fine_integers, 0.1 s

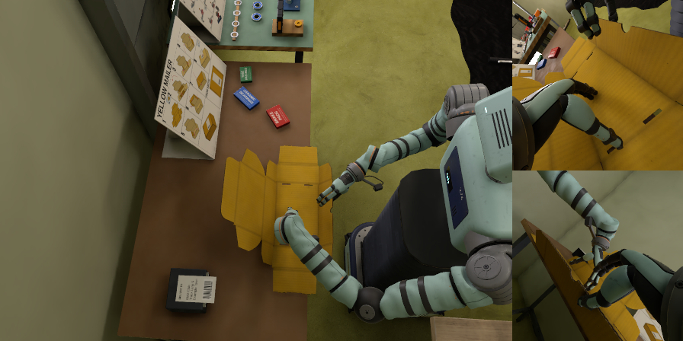R 404 -47 890, 54 40 -74, 60 44 67, 51, tips 14 5 105, 18 68 106, 4 69 105. L 513 33 844, 2 18 -98, 3 98 18, 81, tips 13 11 103, 18 -89 104, 3 -89 105. Base. Camera 556 455 2183, 5 -42 -90, -100 -4 -4
40430,-4693,88953,12094,23760,9149,5067,1400,504,10463,1759,6804,10550,394,6856,10533,51257,3258,84376,463,31117,2813,8060,1301,1065,10322,1775,-8874,10400,277,-8891,10546,0,0,0

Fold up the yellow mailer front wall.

43631,-4959,89792,13295,22805,8770,3463,1106,1374,10463,1756,6798,10550,395,6844,10529,51207,3335,83509,493,31157,3325,8060,1323,1035,10323,1781,-8905,10425,266,-9884,10432,6,18,-2
